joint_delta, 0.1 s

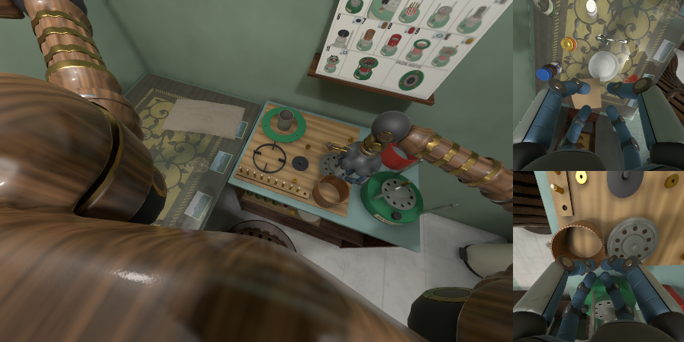R joints 57 76 -100 132 73 -95 122, 488 -207 920, -1 -6 -100, 70 -72 4, 18, tips 0 -19 179, 19 0 179, 0 18 179, -19 0 179. L joints 45 99 72 115 -106 -103 -12, -7 733 1211, 0 0 -100, 88 -47 0, 50, tips 0 35 179, 35 0 178, 0 -35 178, -35 0 178. Torso joints 335. Base. Camera 91 24 1557, 39 16 -91, 37 -93 0

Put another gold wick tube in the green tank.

R450480489523483497548501t500501500i500500500m500500500r500500500 L500501499500499499500501i500500500m500500500r500500500 T499
